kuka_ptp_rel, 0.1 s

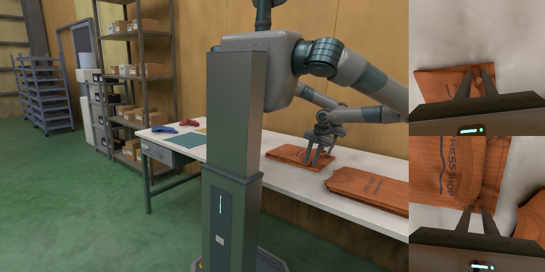R joints 59 41 -100 125 -128 70 90, 394 -127 844, 0 17 -98, -1 -98 -17, 30. L joints 74 -16 -114 46 87 -75 -114, 619 -129 844, 1 18 -98, -1 -98 -18, 30. Torso joints 851. Base. Camera -838 -567 1356, 68 68 -30, 71 -71 -1

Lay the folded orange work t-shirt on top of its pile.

R: PTP_REL {A1 0.88, A2 0.46, A3 0.66, A4 1.35, A5 1.17, A6 0.94, A7 0.25}
R: GRIP(39.0)
L: PTP_REL {A1 1.20, A2 0.85, A3 0.85, A4 2.20, A5 0.20, A6 -0.54, A7 0.89}
L: GRIP(38.7)
